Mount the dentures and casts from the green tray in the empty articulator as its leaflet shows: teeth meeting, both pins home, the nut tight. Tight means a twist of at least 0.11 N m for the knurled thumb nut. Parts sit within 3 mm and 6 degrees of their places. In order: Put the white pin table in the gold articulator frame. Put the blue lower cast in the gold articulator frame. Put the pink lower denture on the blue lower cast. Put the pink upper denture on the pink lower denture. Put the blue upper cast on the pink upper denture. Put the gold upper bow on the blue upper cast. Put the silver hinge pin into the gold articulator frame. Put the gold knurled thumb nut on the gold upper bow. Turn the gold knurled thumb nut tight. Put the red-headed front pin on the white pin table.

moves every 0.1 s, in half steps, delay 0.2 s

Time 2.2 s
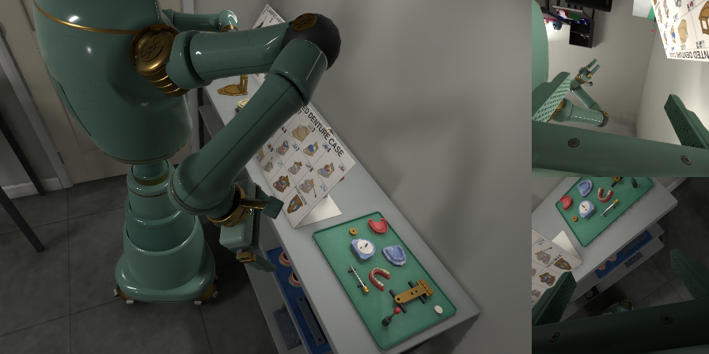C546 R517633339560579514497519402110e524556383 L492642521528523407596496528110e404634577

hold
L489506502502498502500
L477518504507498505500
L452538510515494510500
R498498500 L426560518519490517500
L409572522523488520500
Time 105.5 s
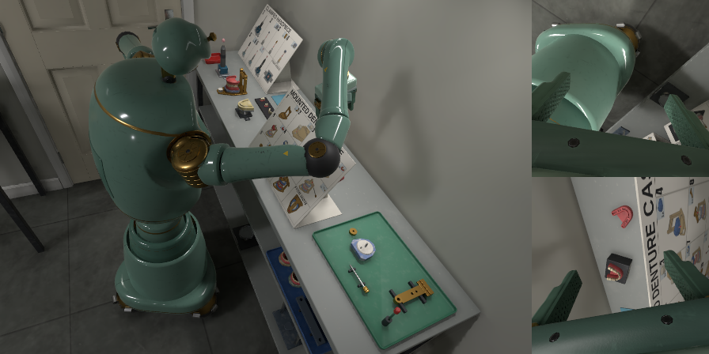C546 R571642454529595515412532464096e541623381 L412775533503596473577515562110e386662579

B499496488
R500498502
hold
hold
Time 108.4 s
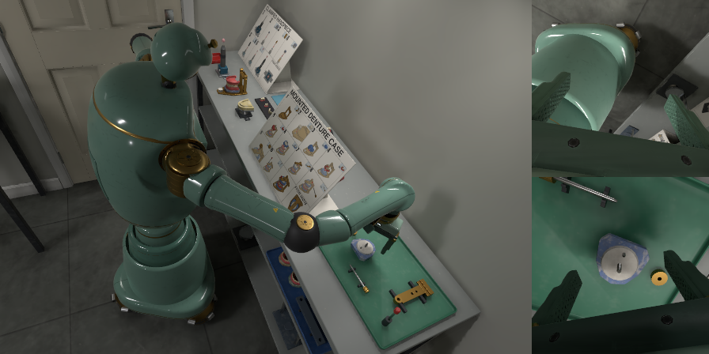C546 R600703386498600497418500557096e536652358 L418775531501596473580515558110e392662578

R504516511500498500500
R503526509
R501532504
R500534502
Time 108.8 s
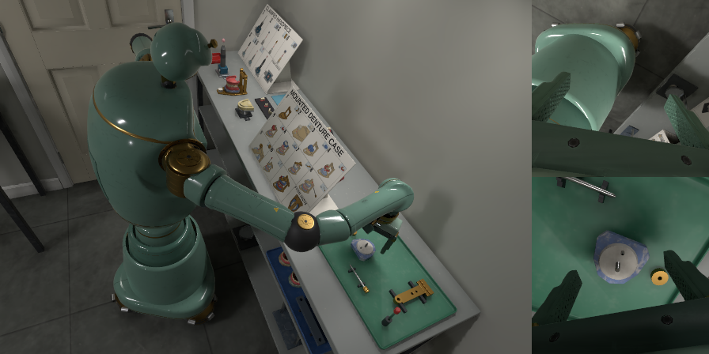C546 R601707387498600497417500556096e537654359 L418775531501596473580515558110e392662578

R498534500
R498530500502500500500
R498526500
R500514500
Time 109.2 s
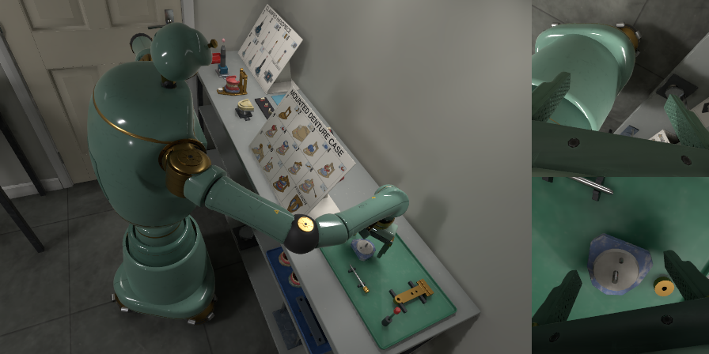C546 R601714388498600497417500556096e536658360 L418775531501596473580515558110e392662578

hold
hold
R498498500500500500460
R500498500500500500460
R500500500500500500460
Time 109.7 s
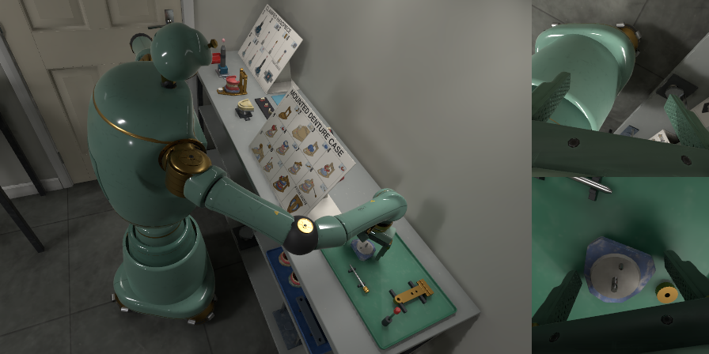C546 R601716388498600497417500556096e536659360 L418775531501596473580515558110e392662578

R500500500500500500490
R498500500500500500490
R500500500500500500490
hold
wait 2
